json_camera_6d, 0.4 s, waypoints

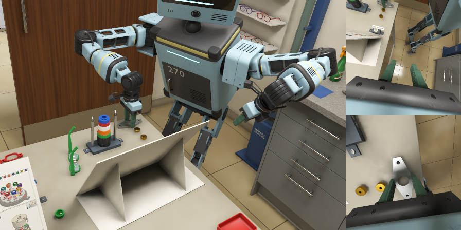R -193 31 1525, -11 83 55, -56 -51 65, 44. L 246 20 1229, -41 43 80, 81 -24 54, 40. Base. Camera 888, 12 -83 -54
{"right": {"position": [-0.193, 0.031, 1.525], "rotation": [-0.820, 0.232, -0.523, -0.560, -0.509, 0.654], "gripper": 0.044}, "left": {"position": [0.246, 0.020, 1.229], "rotation": [-0.430, -0.867, 0.252, 0.806, -0.243, 0.540], "gripper": 0.040}, "base": [0.000, 0.000, 0.000]}

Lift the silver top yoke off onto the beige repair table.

{"right": {"position": [-0.193, 0.031, 1.525], "rotation": [-0.820, 0.232, -0.523, -0.561, -0.509, 0.653], "gripper": 0.060}, "left": {"position": [0.246, 0.020, 1.229], "rotation": [-0.429, -0.867, 0.252, 0.806, -0.242, 0.540], "gripper": 0.040}, "base": [0.000, 0.000, 0.000]}
